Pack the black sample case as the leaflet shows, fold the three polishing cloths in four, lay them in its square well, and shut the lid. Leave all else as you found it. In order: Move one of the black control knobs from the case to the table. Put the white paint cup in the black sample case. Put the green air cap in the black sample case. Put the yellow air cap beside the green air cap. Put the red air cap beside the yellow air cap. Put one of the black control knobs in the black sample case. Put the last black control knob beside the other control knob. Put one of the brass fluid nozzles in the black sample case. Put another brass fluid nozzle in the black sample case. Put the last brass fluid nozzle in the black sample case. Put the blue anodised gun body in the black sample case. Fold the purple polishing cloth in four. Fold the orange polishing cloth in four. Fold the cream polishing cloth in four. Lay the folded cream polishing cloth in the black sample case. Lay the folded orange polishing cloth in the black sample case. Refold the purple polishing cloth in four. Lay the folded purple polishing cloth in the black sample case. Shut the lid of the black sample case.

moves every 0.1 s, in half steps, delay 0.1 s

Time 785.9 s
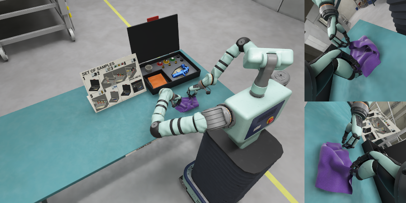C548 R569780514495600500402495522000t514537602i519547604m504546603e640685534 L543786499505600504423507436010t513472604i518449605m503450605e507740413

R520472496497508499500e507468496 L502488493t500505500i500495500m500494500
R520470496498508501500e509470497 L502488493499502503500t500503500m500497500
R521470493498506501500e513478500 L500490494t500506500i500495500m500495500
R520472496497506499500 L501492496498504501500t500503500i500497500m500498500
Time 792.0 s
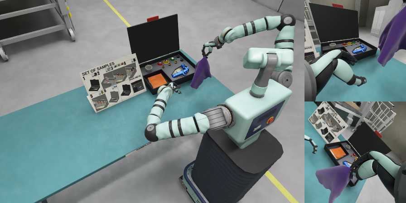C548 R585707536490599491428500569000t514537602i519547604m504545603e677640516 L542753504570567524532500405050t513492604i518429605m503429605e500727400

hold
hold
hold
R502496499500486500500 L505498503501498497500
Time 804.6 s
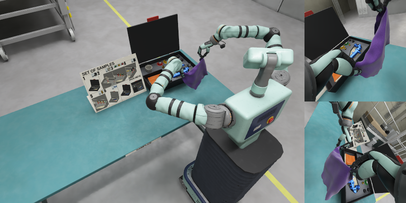C548 R582712539501600496401501515000t513537602i519547604m504546603e678671536 L550737520542590493509488401000t513466605i518459605m505459605e502705434

R494512506503524501500 L482482497499490522500
R494516506503522501500 L484486501498492520500
R494518506502522499500e484490497 L486490503499492517500
R492520509502522499500 L488492502499492517500
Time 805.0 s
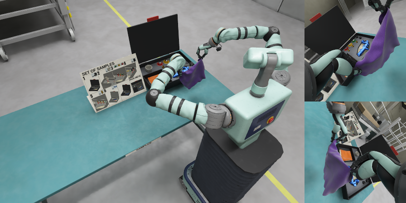C548 R580715541500600498407501536000t513537602i519547604m504546603e677669535 L545733520525597496520490403000t513466605i518459605m505459605e502698435

R492518509502522499500 L486490503500492519500
R494518506502522499500 L486490503498492520500
R494518506503522501500 L489490504498492520500
R492518509503522501500 L489490504499492517500
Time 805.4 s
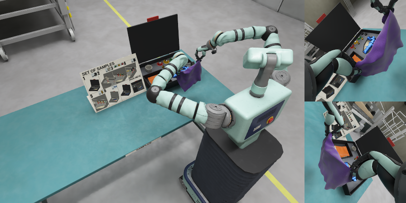C548 R579720544500600498413501550000t513537602i519547604m504546603e673667535 L541732521514599496527493404000t513466605i518459605m505459605e503695437

R492520509502522499500 L489492504499492517500
R492520509502520499500 L487492504500492519500
R492520509502518499500 L487494506499492517500
R492518509501516502500 L490494508499494515500
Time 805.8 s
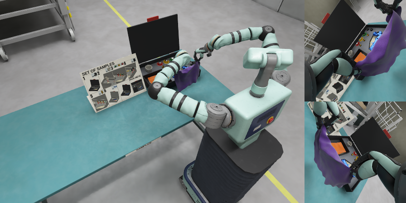C548 R576725546500600499424500565000t513537602i519547604m504546603e668667535 L537731523499600496534496406000t513466605i518459605m505459605e505691440

R492516509501514502500 L492496509500496513500
R494514508502512499500 L494498508501496510500
R497508503502508499500 L497498503500496506500
R498504501500506500500 L498498501499496504500
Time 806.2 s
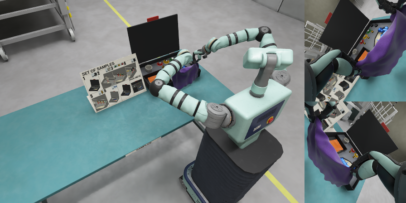C548 R574730549500600500432500573000t513537602i519547604m504546603e664668535 L535731525489599495538499408000t513466605i518459605m505459605e506690443

hold
L501496497501500502500
L501496497
hold
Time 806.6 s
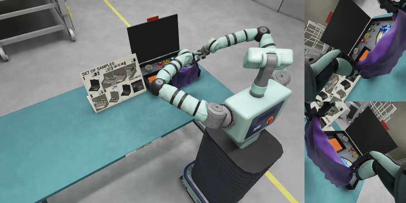C548 R574731549500600500434500575000t513537602i519547604m504546603e663669535 L534731525488599494540500408000t513466605i518459605m505459605e507689444

hold
hold
hold
hold
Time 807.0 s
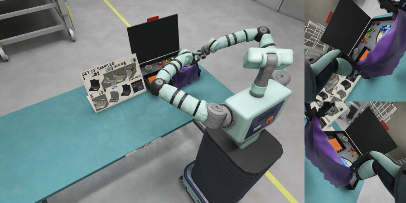C548 R574731549500600500434500575000t513537602i519547604m504546603e663669535 L534731525487599495539500408000t513466605i518459605m505459605e507689444

hold
hold
hold
R499508509503498501500 L494508506503502497500
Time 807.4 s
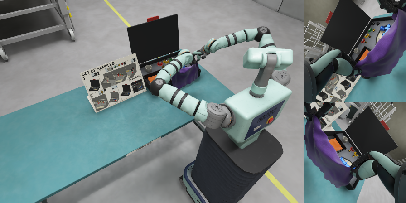C548 R574731549500600500434500575000t513537602i519547604m504546603e663669535 L534731525487599495539500408000t513466605i518459605m505459605e507689444

R496520518505496503500 L487518511506504494500
R495524516 L487522511508504493500
R497524509503496503500 L489524506508504493500
R504522499506498504500 L498524494508504497500
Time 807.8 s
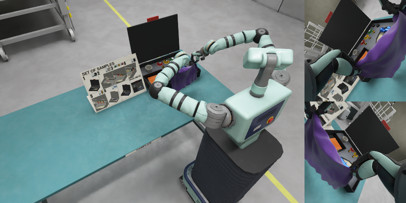C548 R573735552499600502433498574000t513537602i519547604m504546603e662672536 L532734527491600499537502407000t513466605i518459605m505459605e506694442

R512524485506500504500 L508522485507502502500
R516524478506500504500 L513524477507500502500
R518526473504500505500 L518526473507500502500
R518528473503500503500 L518528471
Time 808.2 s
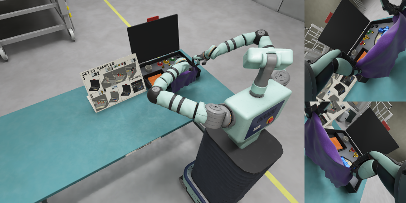C548 R575741550495600506432492573000t513537602i519547604m504546603e664675538 L533741525491599505536508407000t513466605i518459605m505459605e504698439

R518528473 L516528472
R518528471 L516528472
R517528469501500502500 L517528469503500501500
R519528468 L520528470
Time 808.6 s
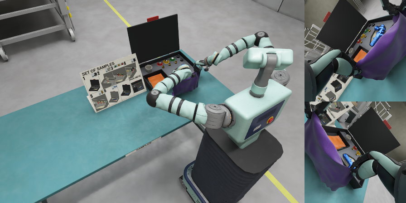C548 R579748544494600507432490573000t513537602i519547604m504546603e666678539 L537748518490599506536509407000t513466605i518459605m505459605e502702436

R520526470e499514503 L520528470
R518526471501498502500e499516503 L518526471500502500500
R516526472503498501500e499522504 L518526471502502499500
R516526473503498501500e497522503 L518526471503502501500
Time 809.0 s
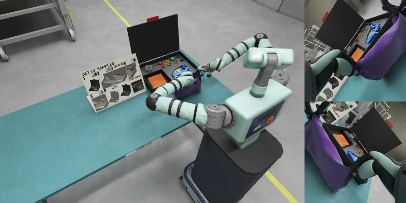C548 R582754538492599508432489572000t513537602i519547604m504546603e666682540 L540754513490599507535511407000t513466605i518459605m505459605e502706433

R516526473 L516526472503502501500
R518526473503498501500 L516526473503502501500
R518526473503498501500 L516526473503502501500
R516526472501498502500 L516526473503504501500
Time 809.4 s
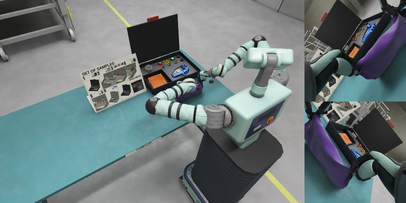C548 R586761533491599510431487571000t513537602i519547604m504546603e667687540 L544761507489599510533513407000t513466605i518459605m505459605e501711431

R516526472501498502500 L516524473e499516492
R516526473503496503500 L516524472502502499500e501516491
R516526473 L518526471503502501500e501522489
R518526473503498501500 L516526473503502501500
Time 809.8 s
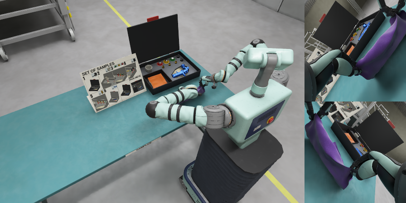C548 R589767527489599511430484569000t513537602i519547604m504546603e667693541 L547767501489599512531515406000t513466605i518459605m505459605e501715428

R518526473503498501500 L516528473503502501500
R516526472503498503500 L516528473504502501500
R516528472503500503500 L518528471504502501500
R518530473503500503500e495536497 L518528471504500501500
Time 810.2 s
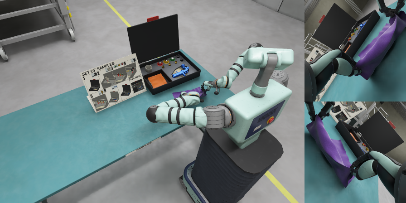C548 R592773521487598513429482568000t513537602i519547604m504546603e667700541 L551774496488598515530518406000t513466605i518459605m505459605e502721425

R518530473503500503500e495536497 L516530473505500503500
R516530472503500503500e496542495 L516530472505500503500
R516530473503500503500e498542494 L516528473504500501500
R515526476503500503500 L515526476503500501500
